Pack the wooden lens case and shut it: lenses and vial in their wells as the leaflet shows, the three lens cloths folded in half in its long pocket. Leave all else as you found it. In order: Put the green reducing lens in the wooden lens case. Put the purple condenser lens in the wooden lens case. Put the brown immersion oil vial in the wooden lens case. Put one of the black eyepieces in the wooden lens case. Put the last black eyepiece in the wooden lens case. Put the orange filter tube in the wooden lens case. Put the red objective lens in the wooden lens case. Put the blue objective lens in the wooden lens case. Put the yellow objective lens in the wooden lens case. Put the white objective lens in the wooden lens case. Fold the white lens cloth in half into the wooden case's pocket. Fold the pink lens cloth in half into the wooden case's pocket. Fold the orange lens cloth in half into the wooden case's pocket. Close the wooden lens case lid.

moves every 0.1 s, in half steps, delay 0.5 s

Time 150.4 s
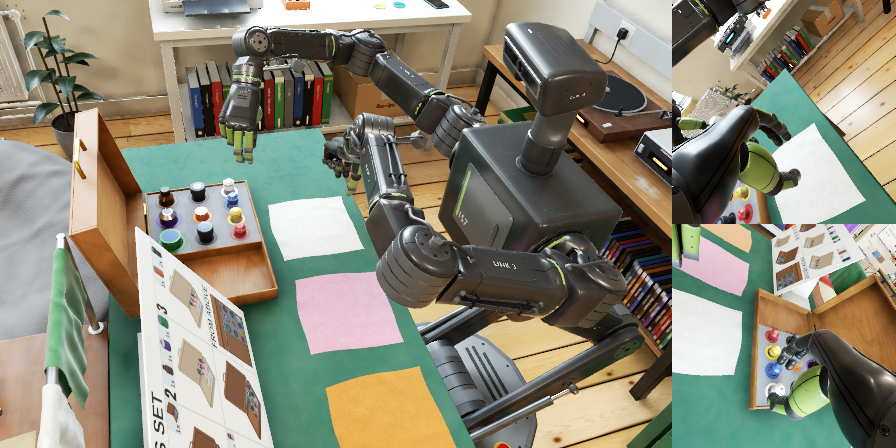C544 R466680489500600500486500401041t515519624i524574625m506575625r490540566l478539559e528650550 L520682468495600500526501404041t515481624i524426626m506425625r490460566l479461560e538637369

R520504478500490500500 L501512502
R530510463500484500500i500502500 L500522504i500498500
R538514454500478500500 L498528505
R543518446500474500500 L499534507
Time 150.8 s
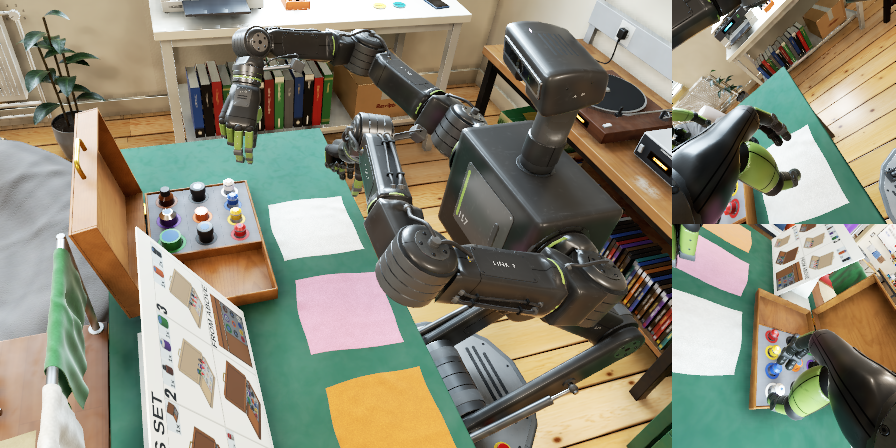C544 R466680489500600500486500401041t515519624i524574625m506575625r490540566l478539559e528650550 L521683468501600500529500404041t515481624i524426626m506425625r490460566l479461560e538637370

R546520443498474501500 L499538507
R548520442498474501500 L499538507
R548520446500474500500 L499536507
R544530451500474500500e485500485 L500536504
